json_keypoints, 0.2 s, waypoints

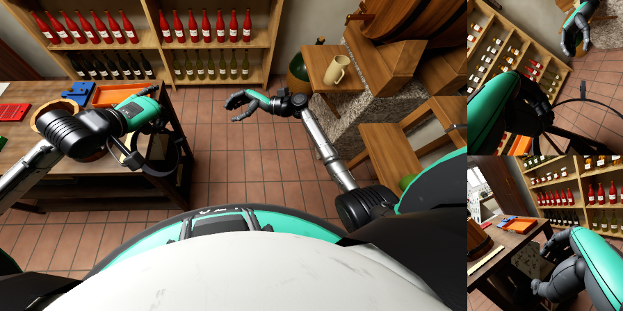R 493 -62 961, -16 85 -50, 96 26 14, 40, tips 15 20 124, 21 74 125, 4 74 125, -13 75 122, -28 77 109. L 398 144 1047, 32 -2 -95, -71 66 -25, 0, tips 17 -41 122, 20 -53 119, 4 -51 123, -11 -46 114, -40 -122 85. Base. Head -8 62. Camera 67 -9 1458, 46 -7 -89, -14 -99 0
{"right": {"points": [511.7, -164.1, 1020.5, 464.4, -69.3, 956.8, 521.4, -53.9, 965.2], "thumb": [15.1, 19.6, 123.9], "index": [21.3, 74.2, 125.2], "middle": [4.0, 74.2, 124.9], "ring": [-12.6, 74.9, 121.7], "little": [-27.9, 77.3, 109.0]}, "left": {"points": [359.3, 145.6, 1161.0, 390.5, 150.3, 1044.8, 404.7, 137.1, 1049.8], "thumb": [16.6, -40.8, 122.2], "index": [19.7, -52.7, 118.8], "middle": [4.0, -51.0, 122.8], "ring": [-11.0, -45.7, 114.4], "little": [-39.6, -122.4, 85.4]}, "base": [0.0, 0.0, 0.000], "head": [-0.141, 1.081]}

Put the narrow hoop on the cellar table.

{"right": {"points": [519.1, -157.4, 1054.1, 475.7, -59.2, 992.8, 531.7, -43.6, 1007.3], "thumb": [15.2, 19.3, 123.9], "index": [21.3, 74.2, 125.0], "middle": [4.0, 73.9, 124.9], "ring": [-12.6, 74.7, 121.7], "little": [-27.9, 77.2, 109.0]}, "left": {"points": [365.9, 144.4, 1179.0, 406.9, 138.3, 1065.9, 418.4, 123.5, 1072.7], "thumb": [16.8, -61.9, 112.1], "index": [19.8, -46.0, 116.0], "middle": [4.7, -43.2, 118.6], "ring": [-11.0, -45.6, 114.3]}}
